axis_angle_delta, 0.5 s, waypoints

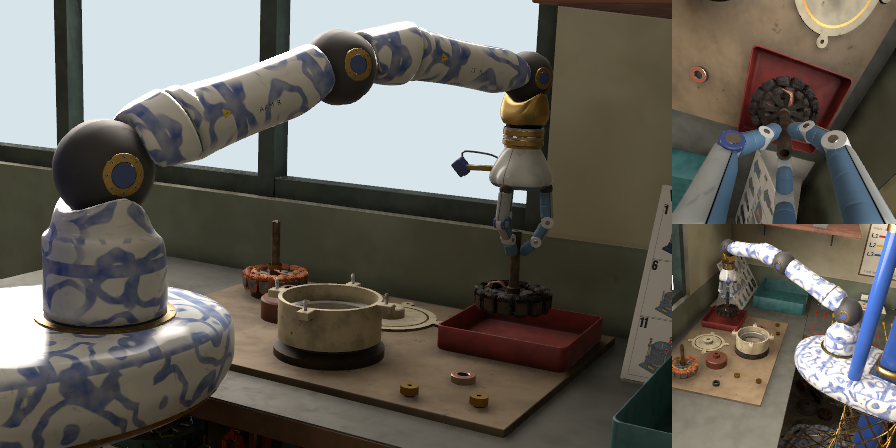R 703 -40 169, 0 0 -100, 98 18 0, 8, tips 0 -12 146, 11 6 146, -10 6 146. Base. Camera -406 -1039 473, 60 78 -19, 80 -60 3

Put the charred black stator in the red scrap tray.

position: 0.1 0.1 -1.9; rotation: -0.08 -0.98 -0.20 0.1; gripper: 2.4; thumb: 0.0 2.6 -1.6; index: -3.0 -1.7 -2.5; middle: 2.9 -2.1 -2.6
base: 0.0 0.0 0.0
